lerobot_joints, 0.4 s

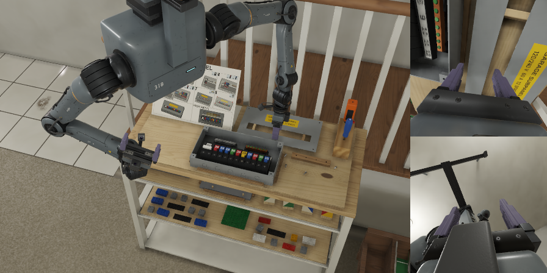R joints -43 23 -21 131 44 72 143, 240 -246 581, 38 0 92, 73 62 -31, 94. L joints -21 78 -50 95 -15 -8 119, 140 492 71, 7 -12 -99, -54 83 -14, 66. Torso joints 716. Base. Camera 1145 -676 1625, -56 41 -72, 62 78 -3
{"right_j1.pos": -43.2, "right_j2.pos": 22.7, "right_j3.pos": -20.8, "right_j4.pos": 130.5, "right_j5.pos": 44.1, "right_j6.pos": 72.5, "right_j7.pos": 142.8, "right_grip.pos": 100, "left_j1.pos": -21.3, "left_j2.pos": 78.2, "left_j3.pos": -49.9, "left_j4.pos": 94.5, "left_j5.pos": -14.8, "left_j6.pos": -8.2, "left_j7.pos": 119.3, "left_grip.pos": 70, "t1.pos": 715.8, "forward.pos": 0.0, "left.pos": 0.0, "turn_left.pos": 0.0}

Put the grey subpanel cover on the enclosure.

{"right_j1.pos": -43.1, "right_j2.pos": 22.7, "right_j3.pos": -20.8, "right_j4.pos": 130.5, "right_j5.pos": 44.1, "right_j6.pos": 72.5, "right_j7.pos": 142.7, "right_grip.pos": 100, "left_j1.pos": -18.2, "left_j2.pos": 70.7, "left_j3.pos": -50.0, "left_j4.pos": 86.7, "left_j5.pos": -17.1, "left_j6.pos": -7.9, "left_j7.pos": 114.9, "left_grip.pos": 70, "t1.pos": 715.9, "forward.pos": 0.0, "left.pos": -0.2, "turn_left.pos": 0.0}
